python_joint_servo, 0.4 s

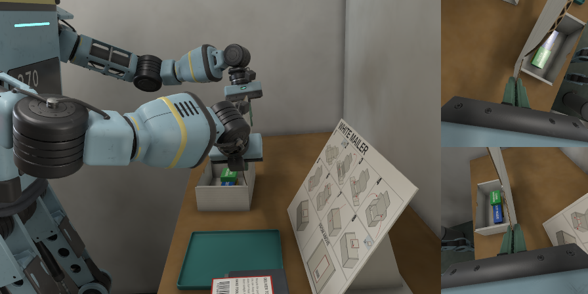R joints 72 31 -78 72 106 -49 -58, 560 -79 152, 14 70 -70, 99 -16 4, 2. L joints 65 23 -39 61 60 -90 -64, 595 216 168, 8 -31 -95, -99 -9 -6, 3. Torso joints 511. Base. Camera 533 -913 497, -3 94 -33, 100 0 -9
right.servo_j([1.265, 0.543, -1.359, 1.256, 1.848, -0.847, -1.018])
right.gripper.move(0.002)
left.servo_j([1.135, 0.398, -0.689, 1.072, 1.054, -1.576, -1.118])
left.gripper.move(0.003)
torso.move(0.511)
base.move(0.000, 0.000, 0.000)

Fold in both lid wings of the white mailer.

right.servo_j([1.291, 0.590, -1.449, 1.376, 1.751, -0.700, -0.773])
right.gripper.move(0.003)
left.servo_j([1.112, 0.408, -0.680, 1.116, 1.037, -1.570, -1.031])
left.gripper.move(0.000)
